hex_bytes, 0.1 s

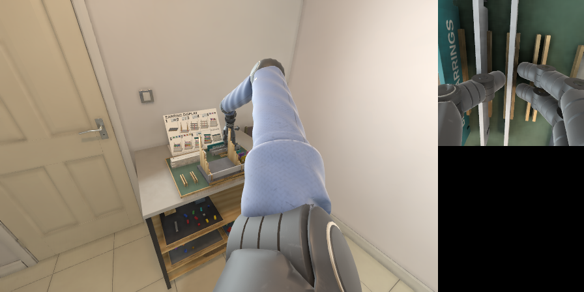R 67 608 1080, -3 100 6, 45 7 -89, 14, tips 0 -19 176, 15 17 178, -15 18 178. Base. Head -62 28. Camera 653, 0 48 88, 100 0 0

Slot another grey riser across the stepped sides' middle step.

800800800800800800F79800800800800800800800800800800800800800800
